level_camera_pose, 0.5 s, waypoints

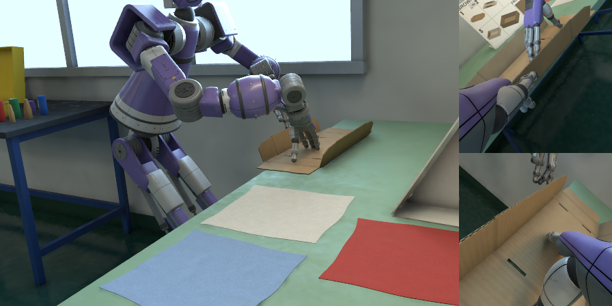R 177 420 1435, -5 99 -16, 43 16 89, 96, tips 15 -6 124, 24 142 99, 4 152 103, -14 134 107. L 149 399 1734, 0 100 1, -56 -1 83, 0, tips 55 -104 74, 21 -104 125, 4 -107 125, -13 -123 117. Base. Camera 1228, -2 27 96, 100 8 0
R544605609495599484543516589096t500500500i500500500m500500500r500500500 L537600683500600501444499583000t500500500i500500500m500500500r500500500 B500500500

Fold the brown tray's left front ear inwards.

R543608608491597480541522589096i500501499m503488511r502495504 L543600692499600503461497592000i500498500r500496497
